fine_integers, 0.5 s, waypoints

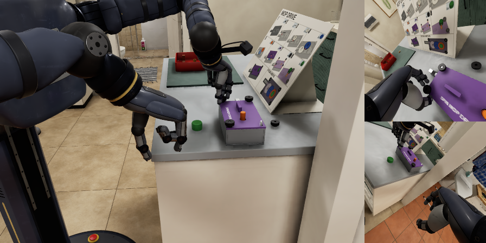R 452 -106 1006, 0 0 -100, 69 72 0, 27, tips 15 17 124, 15 75 125, 6 43 74, -10 41 66, -21 39 59. L 462 294 950, 1 -1 -100, -8 -100 1, 32, tips 15 -24 124, 24 -70 125, 6 -71 125, -10 -40 66, -21 -39 60. Base. Camera 656 -509 1286, -34 83 -45, 93 36 -4
45165,-10641,100577,11720,29107,-13,2678,1534,1746,12441,1517,7537,12519,647,4310,7371,-976,4059,6556,-2146,3927,5945,46245,29421,95046,31285,-1247,134,3170,1456,-2365,12393,2369,-7019,12531,640,-7053,12515,-995,-4017,6603,-2142,-3928,5955,0,0,0

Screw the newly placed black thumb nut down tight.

45148,-10673,100591,11722,29116,2,2660,1521,1756,12441,1522,7518,12517,649,4341,7347,-979,4058,6560,-2109,3847,5891,46299,29483,95228,30912,5565,-47,3182,1471,-2312,12395,2369,-7084,12532,638,-6988,12510,-1002,-4026,6536,-2090,-3928,5893,-3,-10,3
